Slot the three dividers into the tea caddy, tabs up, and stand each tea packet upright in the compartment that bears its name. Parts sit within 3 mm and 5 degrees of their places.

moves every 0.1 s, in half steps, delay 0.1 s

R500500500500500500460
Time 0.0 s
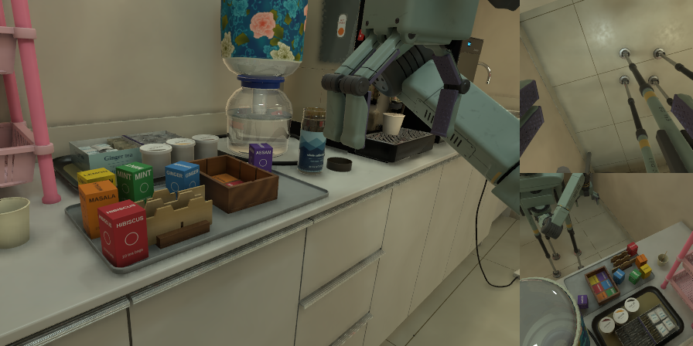C520 R533521335500600500590500543120e560503410

R498500511500506500460
R494500530500516500460
R487500561500534500460
R480500593500552500460
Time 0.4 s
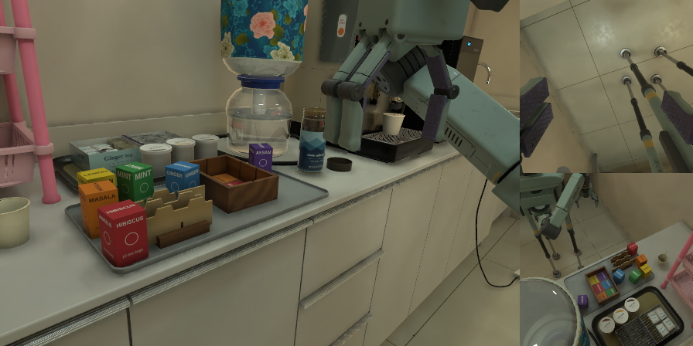C520 R532521339500600500593500536101e561503412

R475500616500566500460e584500554
R472500626500572500460e593494548
R473500625502572501460e586494537
R471502628502574501460e575498529
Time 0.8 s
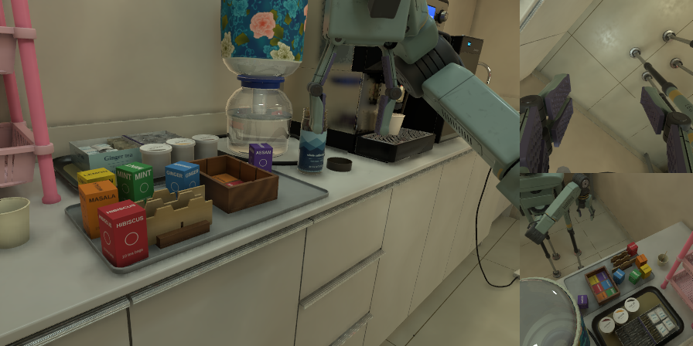C520 R527521363500600499599500489065e577504422

R471520628502572501460e564508527
R472548626500572500464e559518528
R472580626501572498500
R472602619502568501500
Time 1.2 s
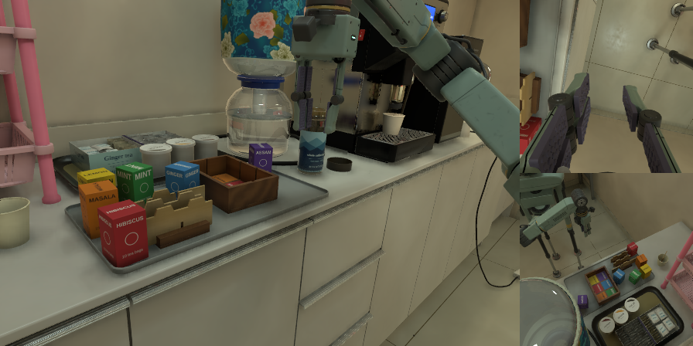C520 R522528390500600499580499440029e592506428

R477598598502556501500
R483574571502540501500
R490538537502522501500
R495514514
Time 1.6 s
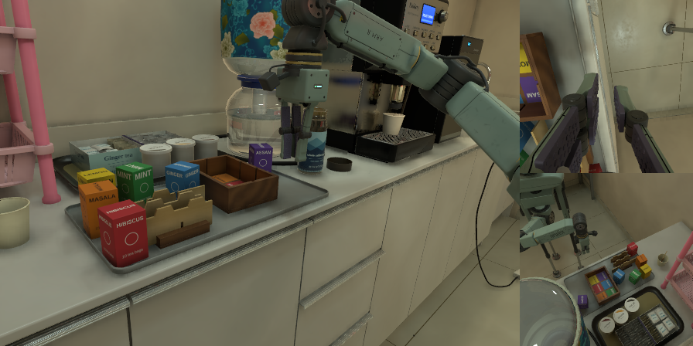C520 R518545408501600499554499416015e599513433

hold
hold
R499500497
hold
hold
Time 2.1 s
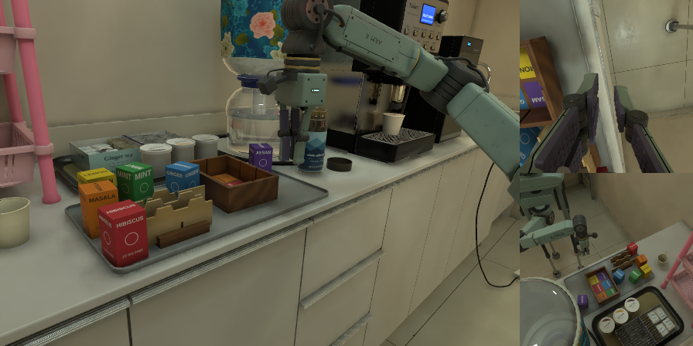C520 R518546409500600500552500415015e600514434

R499500497
hold
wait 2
B501501501
B507505505
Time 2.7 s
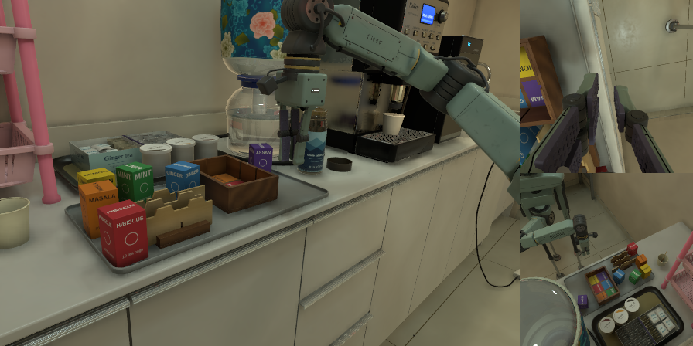C520 R518546408500600500553500415015e600514434

B518514512
B531523521
B541531527
B547536531
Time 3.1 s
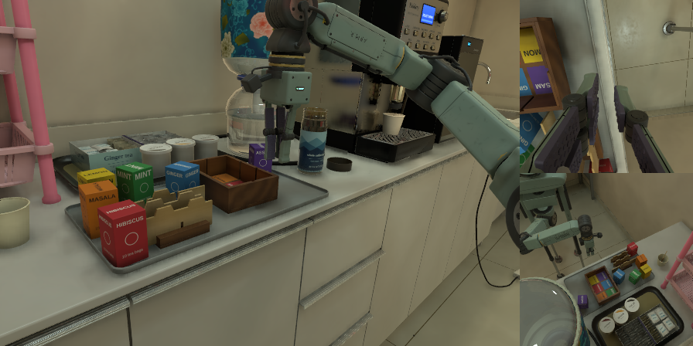C520 R507546408500600500555500417015e588514436

B549538533
B547537532
B540531528
B531524522
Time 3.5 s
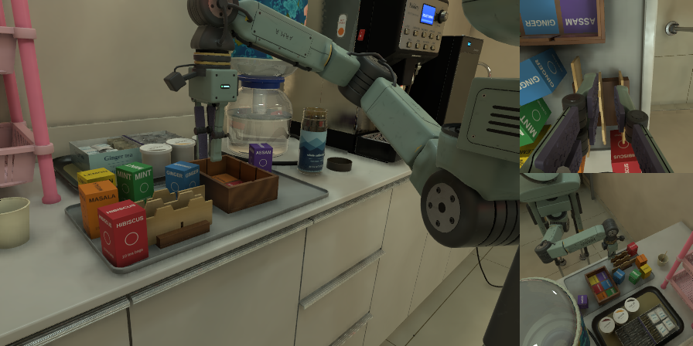C520 R475547407500600500563500422015e553514442

B520515514
hold
hold
hold
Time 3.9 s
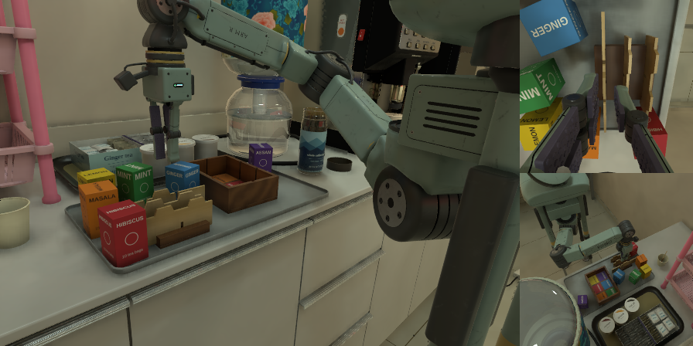C520 R459547405501600500566499425015e536514444

hold
hold
hold
hold
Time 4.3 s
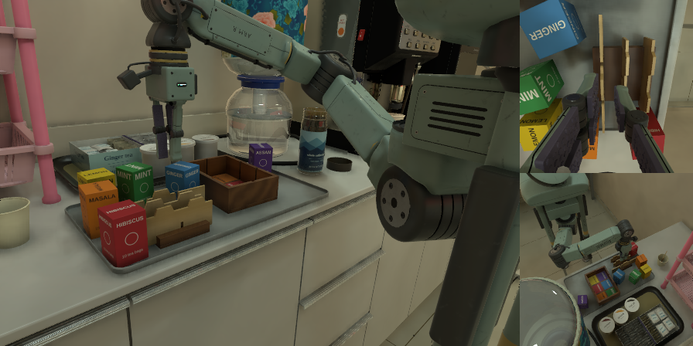C520 R461546405500600500566500425015e537514444

R495514497
R489532495
R482554490500498500500
R477570487
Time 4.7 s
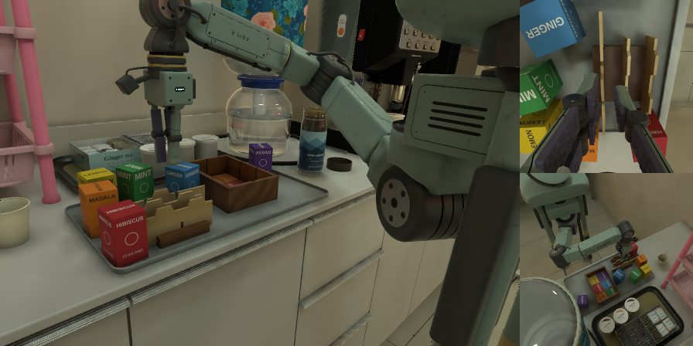C520 R460549405500600500566500425015e536515444

R481574489500496500500
R487564494
R493548496
R498530499
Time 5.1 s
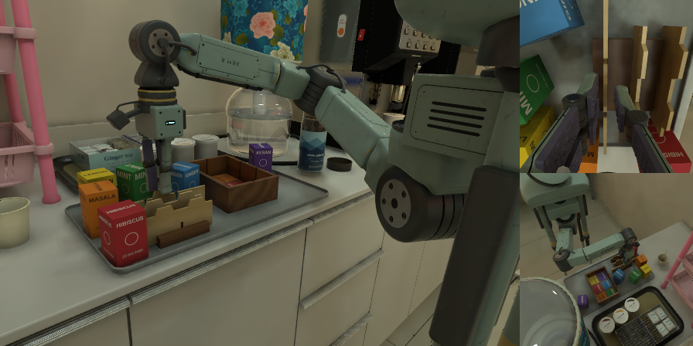C520 R456564403500600500568500426015e533521445

R500516500
R500508500
hold
hold
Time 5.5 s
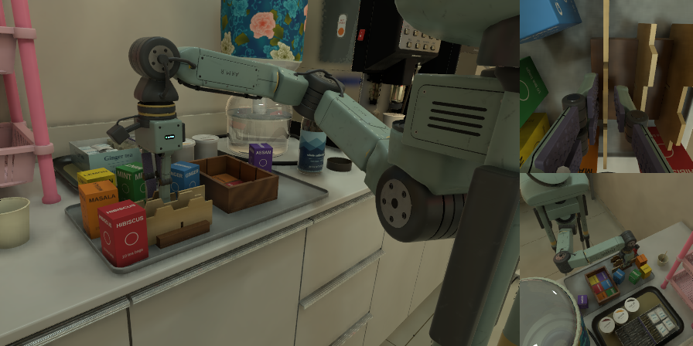C520 R456568402500600500568500426015e533523446

R500500500500500500484
hold
R500502500
hold
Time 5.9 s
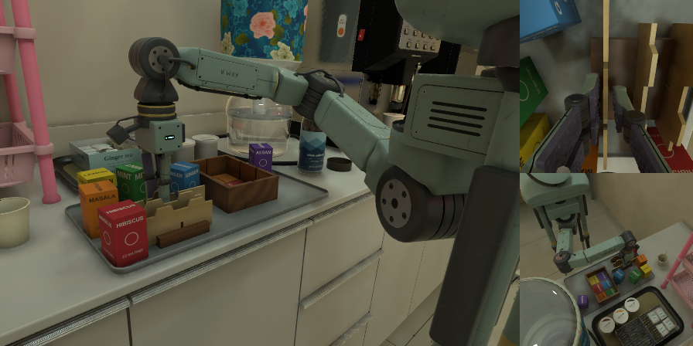C520 R456568402500600500568500426009e533523446

hold
hold
hold
hold
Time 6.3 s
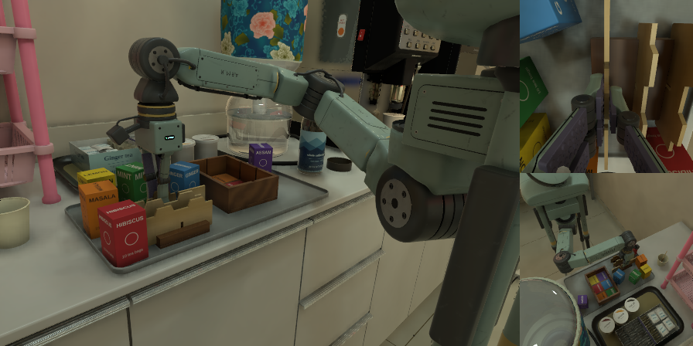C520 R455568402500600500568500426003e533523446

hold
hold
R500484500
R500460500
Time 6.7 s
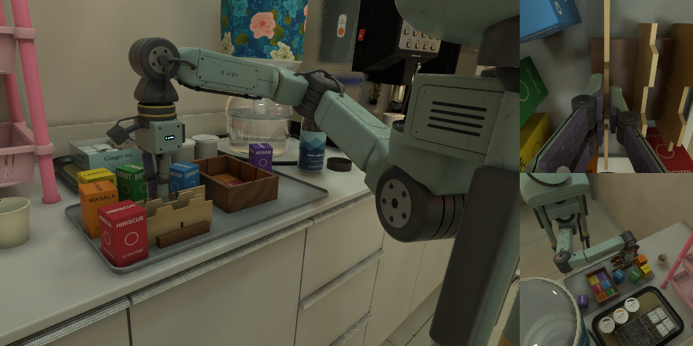C520 R456568402500600500568500426003e533523446

R500426500
R502406504500498500500
R512408515500484500500
R520432531500468500500
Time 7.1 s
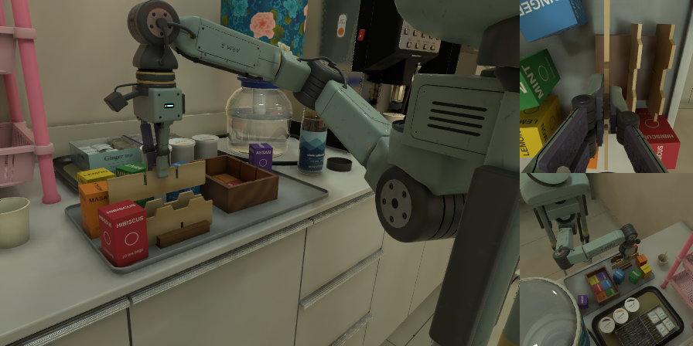C520 R456552403500600500569500427003e533517444

R537462556500444500500e539504514
R549488574501424498500e563504521
R555500586501412498500e580500521
R555500586500410500500e582498515
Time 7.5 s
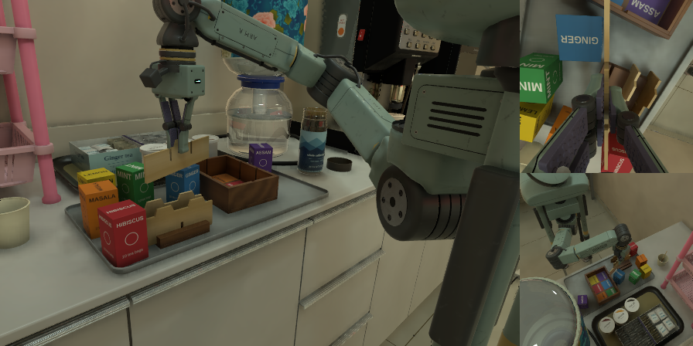C520 R464545415500600500593500464003e541516446

R557500587500410500500e578508514
R558500590501408498500e576502508
R555504586501410498500e572492501
R553510579503416499500e565500501
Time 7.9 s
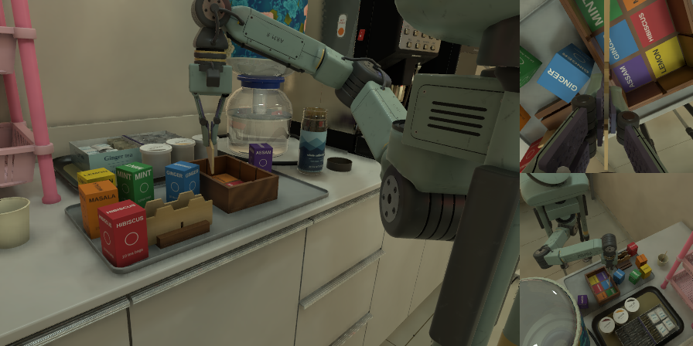C520 R476546433500600499596500527003e558517449

R540522559502434501500e552506502
R525530538500458500500e537502499
R511522520501478498500e518498498
Re506498499
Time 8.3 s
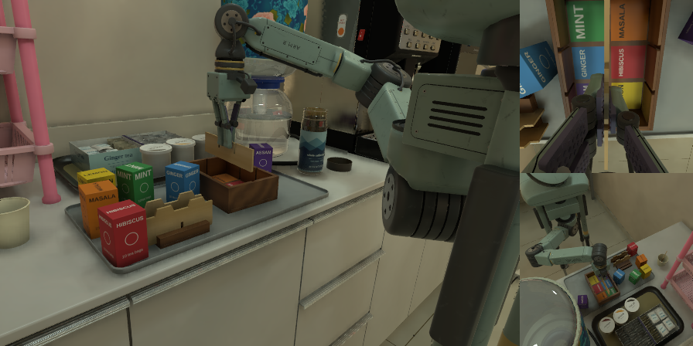C520 R484550444500600500577500564003e569517448

hold
hold
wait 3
R502500501
hold
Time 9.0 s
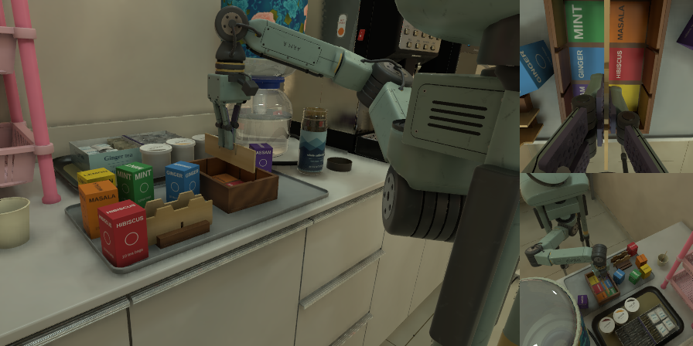C520 R484550445500600500576500565003e570516448

hold
hold
R500510500
R500520500
R499534502
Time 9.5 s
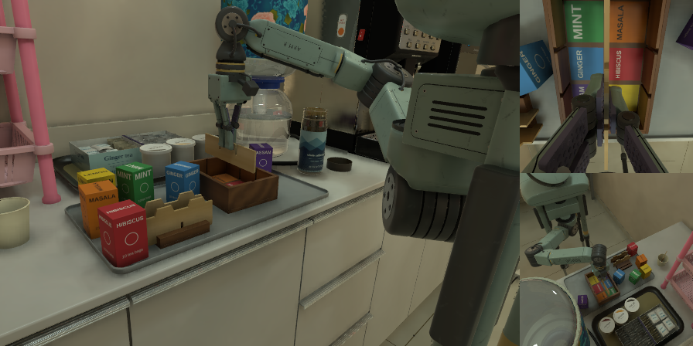C520 R484551445500600500576500565003e570517448

R498544499
R500548500
R500548500
R500542500
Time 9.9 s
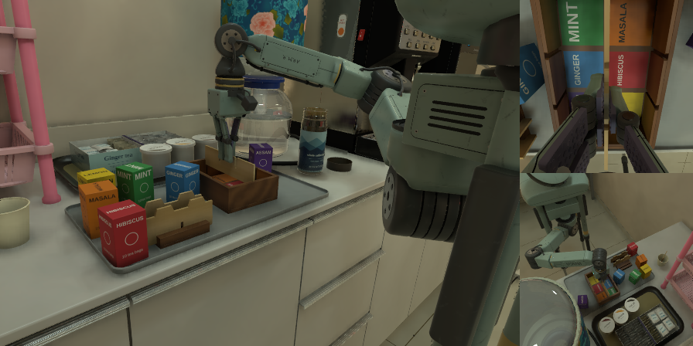C520 R484560445500600500576500565003e571521450

R500536500
R500524500
R500514500
hold
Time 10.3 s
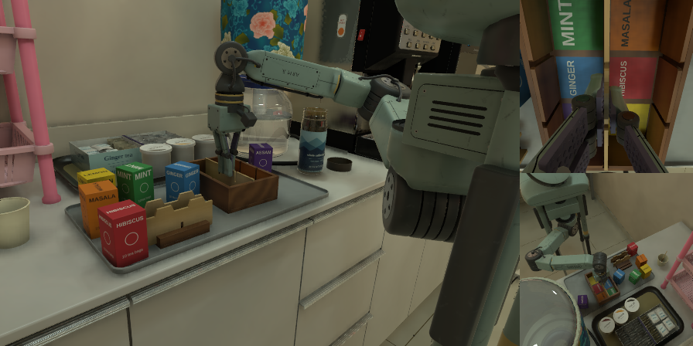C520 R484567445500600500576500565003e572525451

hold
R500502500500502500510
hold
hold
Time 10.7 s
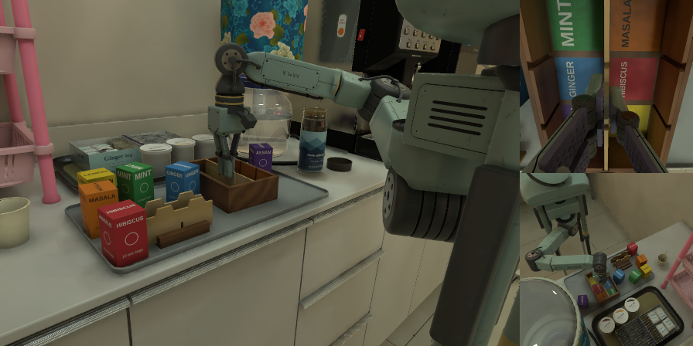C520 R484567445500600500576500565003e572525451

hold
R500498500
R500482500
R500464500
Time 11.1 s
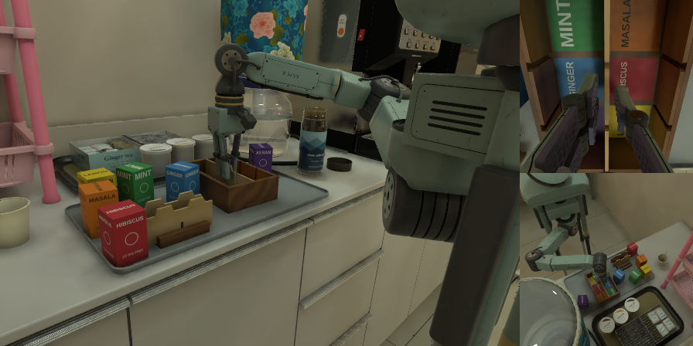C520 R484568445500600500577500564016e572525451

R499442497
R497434491500506500500
R488450468500524500500
R478474439500544500500
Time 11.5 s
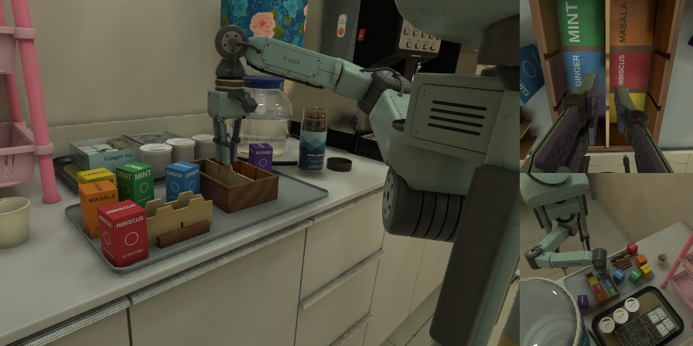C520 R484557444500600500578500563016e571520449

R467492410500564500500
R462498392500578500500e454458483
R460502381498584499500e437476489
R458502380497586501500e424496494
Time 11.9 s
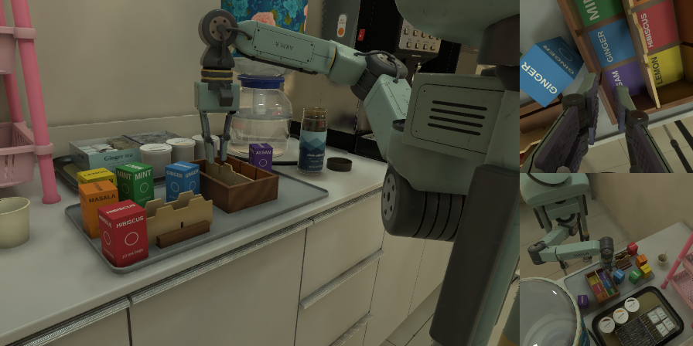C520 R477554427500600501597500526016e564511446

R457500381499588502500e415502493
R459500383499586502500e410504487
R459500385499584502500e411496478
R463500395499578502500e416496474
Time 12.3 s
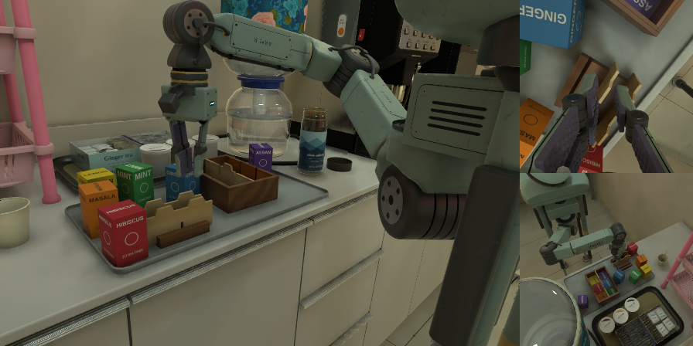C520 R468554402500600501594500465016e546510444

R472504420499560502500e431504480
R481508446497540501500e449516490
R492508476497522501500e474518499
Re492510502
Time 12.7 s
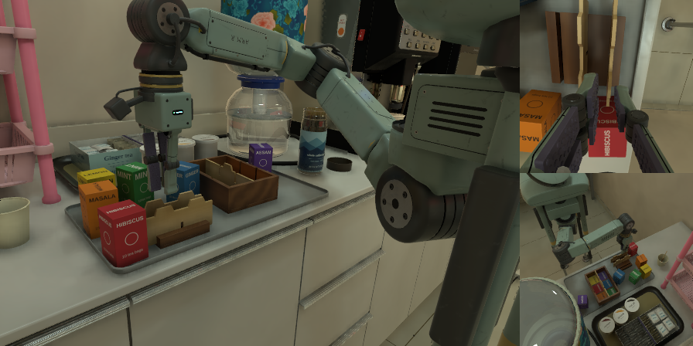C520 R462555385500600500570500428016e531510440

R500500500500500500500
R500500500
hold
hold
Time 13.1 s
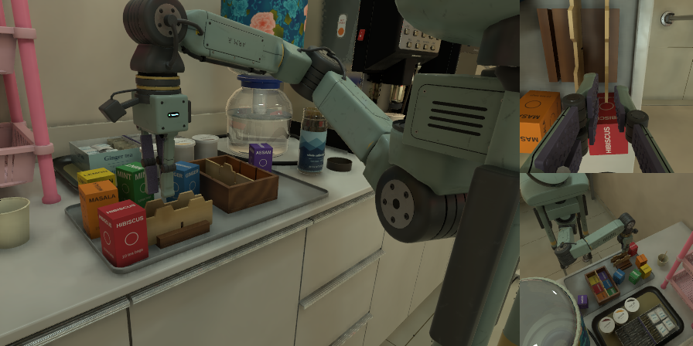C520 R462555384500600500567500426016e530512440

hold
R500514500
R500530500
R500546500
R500552500
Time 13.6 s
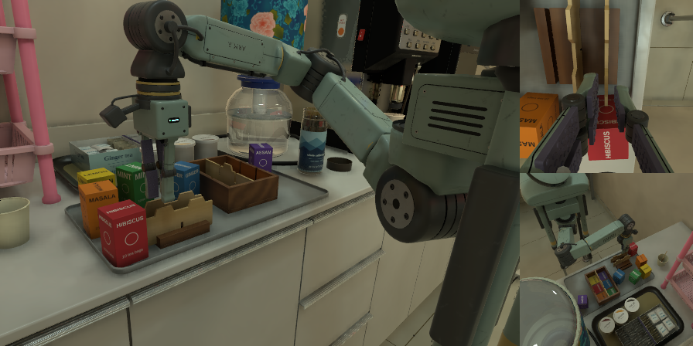C520 R462558384500600500568500426016e530513441

R500544500
R497530501
R500516500
R500510500
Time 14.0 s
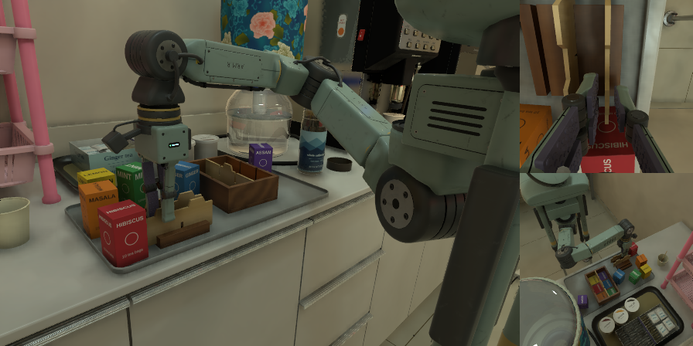C520 R462567384500600500568500426016e530516442

hold
hold
R500500500500500500484
hold
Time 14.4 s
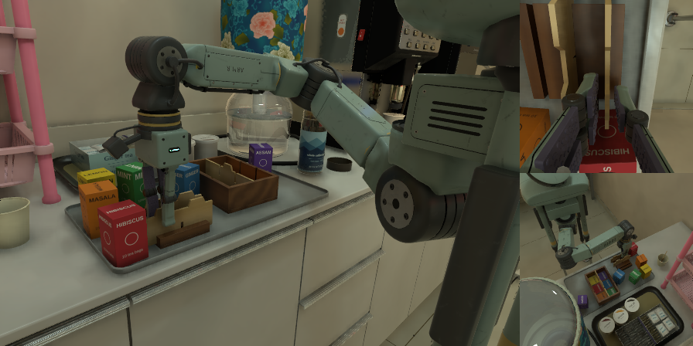C520 R462568384500600500568500426016e530517443

hold
hold
hold
hold
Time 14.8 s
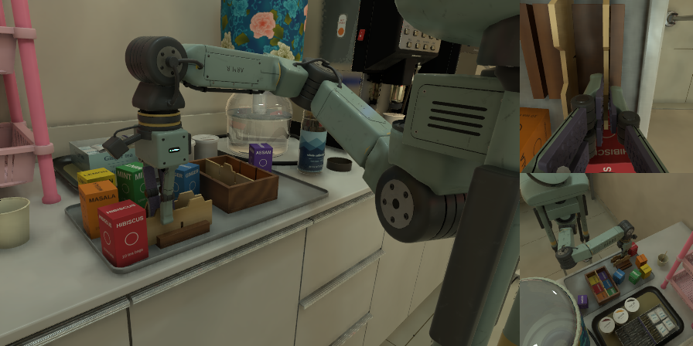C520 R462568384500600500568500426003e530517443

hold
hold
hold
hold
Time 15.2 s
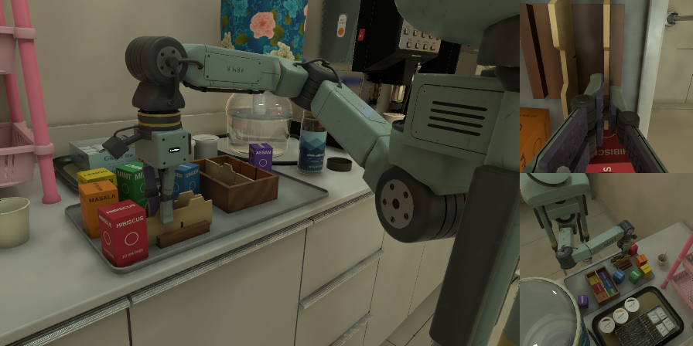C520 R462568384500600500568500426003e530517443

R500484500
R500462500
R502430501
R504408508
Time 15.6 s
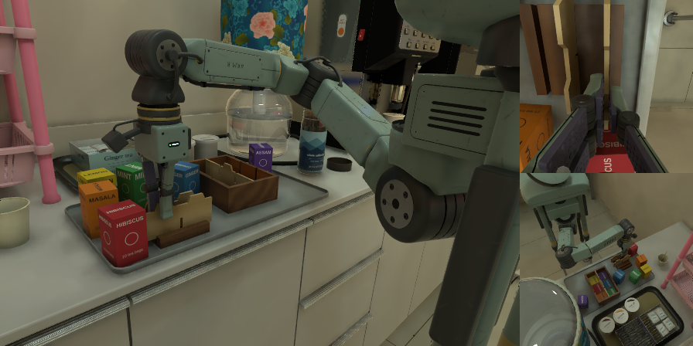C520 R462565384500600500568500426004e530515442

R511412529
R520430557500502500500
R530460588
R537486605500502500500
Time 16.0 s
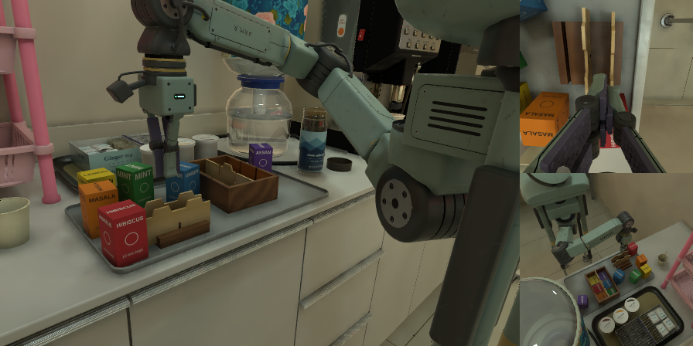C520 R464547390500600500567500426000e535509441

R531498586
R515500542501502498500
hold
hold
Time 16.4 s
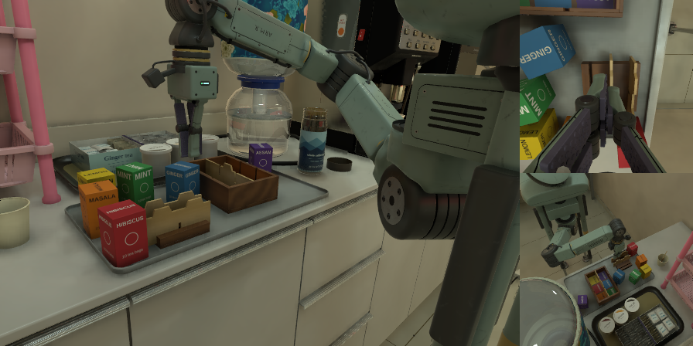C520 R470545406499600499566500425000e546513446

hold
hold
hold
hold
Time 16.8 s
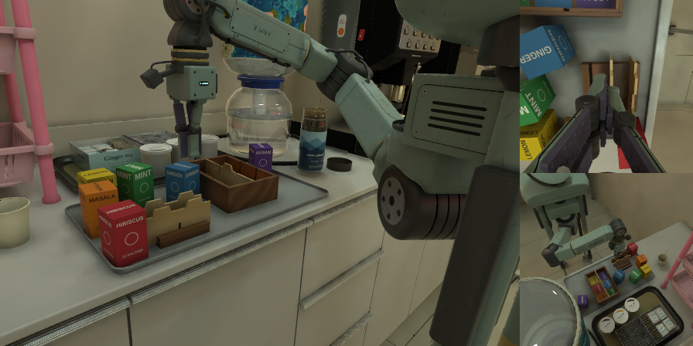C520 R470545406500600500566500425000e546512445

hold
R493500481
R484502455500500500516
R469516421500498500500
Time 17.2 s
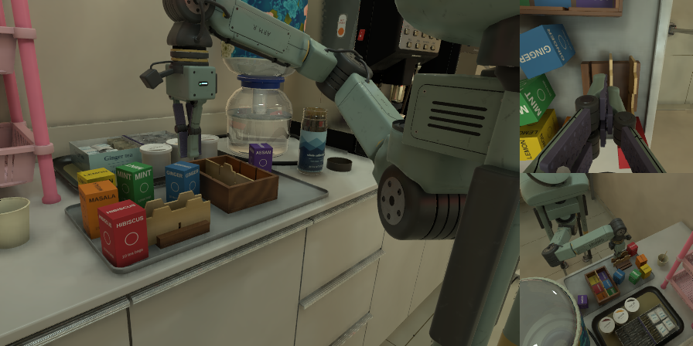C520 R469545405500600500566500425000e545512445

R463534402
R466546412500498500500
R478546437
R488530468
